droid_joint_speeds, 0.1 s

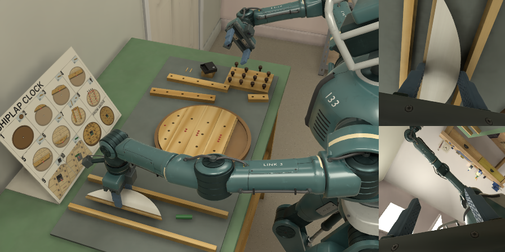R joints 82 82 -95 94 0 78 27, 400 -284 267, 0 100 0, -64 0 -77, 76. L joints 85 15 -101 38 -83 78 18, 633 193 50, 1 0 -100, -10 -100 0, 55. Torso joints 412. Base. Camera 244 915 1054, 19 -71 -68, -97 -24 -1

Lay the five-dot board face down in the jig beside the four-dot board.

[-0.02, -0.01, -0.01, -0.02, 0.00, 0.01, -0.03, 0.31, 0.29, 0.68, 0.04, 1.32, 0.23, -0.40, 0.48, 0.59, 0.010, 0.000, 0.000, 0.00]
